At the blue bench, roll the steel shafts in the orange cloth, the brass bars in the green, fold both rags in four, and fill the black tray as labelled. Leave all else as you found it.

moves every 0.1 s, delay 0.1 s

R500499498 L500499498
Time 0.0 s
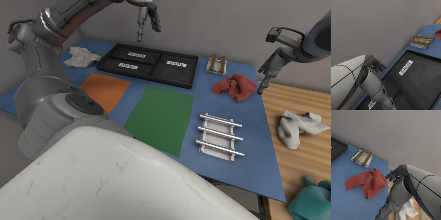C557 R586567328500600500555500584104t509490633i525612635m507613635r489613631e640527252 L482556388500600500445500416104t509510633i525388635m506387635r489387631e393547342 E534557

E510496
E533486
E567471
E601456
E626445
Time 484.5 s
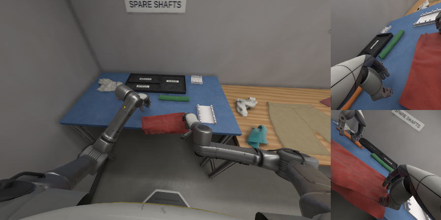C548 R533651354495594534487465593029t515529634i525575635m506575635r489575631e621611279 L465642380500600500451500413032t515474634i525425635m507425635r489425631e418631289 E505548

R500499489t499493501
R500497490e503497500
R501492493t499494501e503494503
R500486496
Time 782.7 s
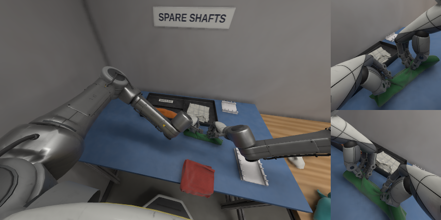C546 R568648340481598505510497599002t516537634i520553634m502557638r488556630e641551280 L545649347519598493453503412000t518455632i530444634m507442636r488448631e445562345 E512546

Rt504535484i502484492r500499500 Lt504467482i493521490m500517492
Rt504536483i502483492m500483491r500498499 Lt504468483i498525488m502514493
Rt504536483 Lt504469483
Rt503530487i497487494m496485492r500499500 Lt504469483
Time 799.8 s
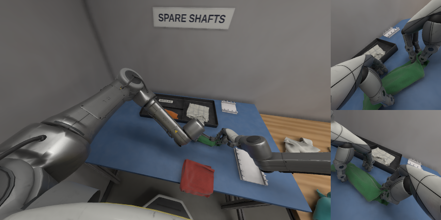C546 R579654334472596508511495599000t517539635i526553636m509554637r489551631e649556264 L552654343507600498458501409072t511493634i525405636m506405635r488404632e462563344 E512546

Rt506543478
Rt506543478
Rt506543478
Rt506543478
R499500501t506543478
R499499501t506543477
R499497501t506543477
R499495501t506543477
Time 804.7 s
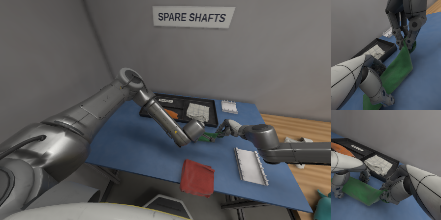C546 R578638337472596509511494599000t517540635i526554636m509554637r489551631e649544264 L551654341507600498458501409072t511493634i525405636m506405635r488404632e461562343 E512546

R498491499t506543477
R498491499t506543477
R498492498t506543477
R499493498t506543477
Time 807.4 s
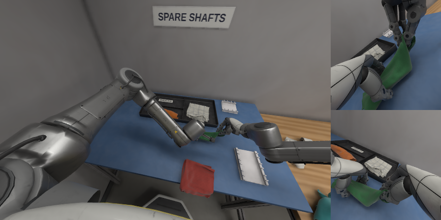C546 R578635337472596509511494599000t517540635i526554636m509554637r489551631e649542263 L551654341507600498458501409036t514478634i525426636m506427636r488426632e461562343 E512546

Rt506543477 Lt500498500i500508499m500506500r500506500
Rt506543477 Li499505499m500506500r500507499
Rt506543477 L498499498m500506499r500508499
Rt506543477 Lm500507499
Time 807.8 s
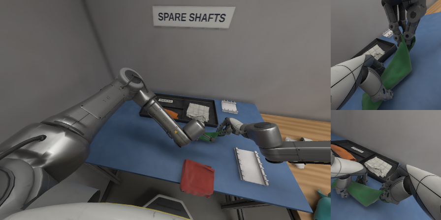C546 R578635337472596509511494599000t517540635i526554636m509554637r489551631e649542263 L551654342507600498458501409034t513481635i525430636m506431636r488430632e461562343 E512546

Rt506543477 Lm500507499r500507499
Rt506543477 Lt501490499i500505499m500503499r500503499
Rt506543477 Lt503474495i499514496m500507497r500506498
Rt506543477 Lt505459488i498521492m500510495r501507497
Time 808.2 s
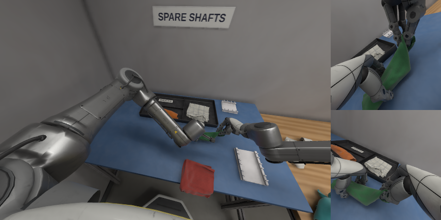C546 R578635337472596509511494599000t517540635i526554636m509554637r489551631e649542263 L551654341507600498458501409034t513482635i525431636m507434636r488433632e461562343 E512546

Rt506543477 Lt506454483i497525490m499513494r501508497
Rt506542477 Lt505460484i496522491m499509496
Rt506542477 Lt502474488i496517493m499508497
Rt506542477 Lt502475488
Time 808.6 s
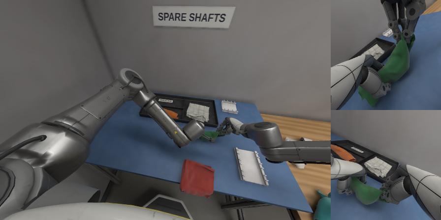C546 R578635337472596509511494599000t517540635i526554636m509554637r489551631e649541263 L551654341507600498458501409001t517459630i525442633m506442632r489438630e461563343 E512546

Rt506542478 L499496498t502474488i500520492m500508498
Rt506542478 Lt503473487i501521491m500508497r500502500
Rt506542477 L498497498t503472487i501522491m500509497
Rt506542477 L498497498t503471486
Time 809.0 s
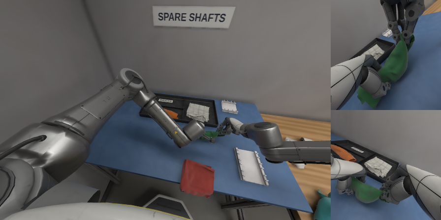C546 R578635337472596509511494599000t517540635i526554636m509554637r489551631e649541263 L551654341507600498458501409000t517459631i521441634m505444633r489440630e461563343 E512546

Rt506542477 Lt503471486i498522490m500509496r500503499
Rt506542478 L499497498t503469486i495521491m500510496
Rt506542478 L499497497t503469486
Rt506542478 Lt503469485i496522490r500504499
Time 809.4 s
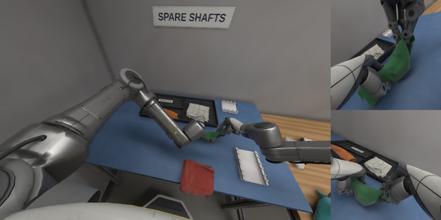C546 R578635337472596509511494599000t517540635i526554636m509554637r489551631e649541263 L551654341507600498458501409000t517460631i523442635m505446634r489440631e461563343 E512546

Rt506542477 Lt504468484i497524489m500510495
Rt506542477 L499498498t504467484
Rt506542477 Lt504467484r500505498
Rt506542478 Lt504467484m500510495
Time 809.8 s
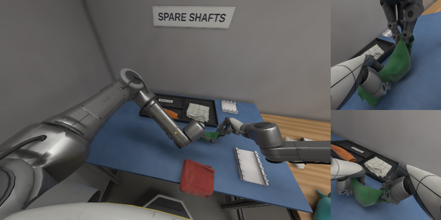C546 R578635337472596509511494599000t517540635i526554636m509554637r489551631e649541263 L551654340507600498458501409000t517460632i525443635m505446634r489440631e462563343 E512546

Rt506542478 Lt504467484
Rt506542478 L498498498t504467484
Rt506542477 Lt504467484
Rt506542477 Lt504467484
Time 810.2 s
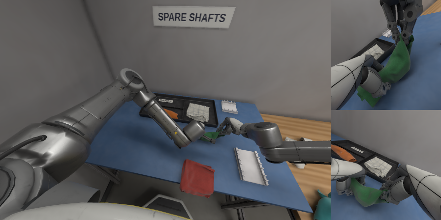C546 R578635337472596509511494599000t517540635i526554636m509554637r489551631e649541263 L551654340507600498458501409000t517460632i525442635m505446634r489440631e461563343 E512546

Rt506542477 Lt504467484
Rt506542478 Lt504467484
Rt506542478 L499498498t504467484
Rt506542478 Lt504467484
Rt506542477 Lt504467484
Rt506542477 Lt504467484
Rt506542478 Lt504467484
Rt506542478 Lt504467484
Rt506542478 Lt504467484
Rt506542477 Lt504467484
Rt506542477 Lt504467484
Rt506542478 Lt504467484
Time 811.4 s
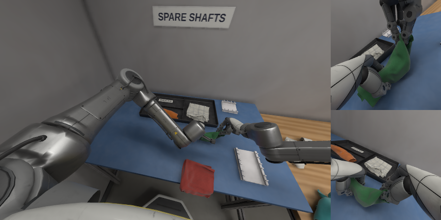C546 R578635337472596509511494599000t517540635i526554636m509554637r489551631e649541263 L551654340507600498458501409000t517460632i525443635m505446634r489441631e462563343 E512546

Rt506542478 L498498498t504467484
Rt506542478 Lt504467484
Rt506542477 Lt504467484
Rt506542477 Lt504467484
Rt506542478 Lt504467484
Rt506542478 Lt504467484
Rt506542478 Lt504467484
Rt506542477 Lt504467484
Rt506542477 Lt504467484
Rt506542478 Lt504467484
Rt506542478 Lt504467484
Rt506542478 Lt504467484
Rt506542477 Lt504467484
Rt506542477 Lt504467484
Rt506542478 Lt504467484
Rt506542478 Lt504467484
Rt506542478 Lt504467484
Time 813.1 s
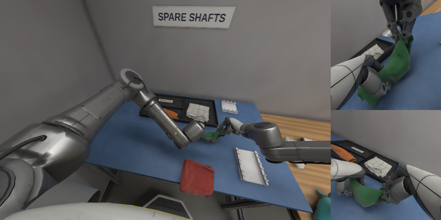C546 R578635337472596509511494599000t517540635i526554636m509554637r489551631e649541263 L551654340507600498458501409000t517460632i525443635m505446634r489441631e461563343 E512546

Rt506542477 Lt504467484
Rt506542477 Lt504467484
Rt506542478 Lt504467484
Rt506542478 Lt504467484
Rt506542478 Lt504467484
Rt506542477 Lt504467484
Rt506542477 Lt504467484
Rt506542477 Lt504467484
Rt506542478 Lt504467484
R499498499t506542478 L499497499t504467484
R499497499t506542478 L498496499t504467484
R498496499t506542477 L498494499t504467484
R498494499t506542477 L498492499t504467484m500510495
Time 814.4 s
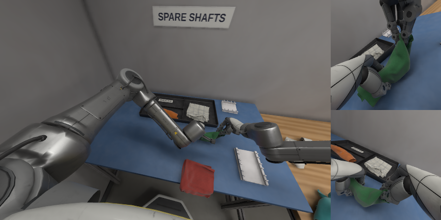C546 R578634337472596509511494599000t517540635i526554636m509554637r489551631e649541263 L551654340507600498458501409000t517460632i525443635m505446634r489441631e461563343 E512546

R498493499t506542477 L499490499t504467484
R498493499t506542478 L498490499t504466484
R498493498t506542478 L498490499t504466484
R498492499t506542477 L498487500t504466484
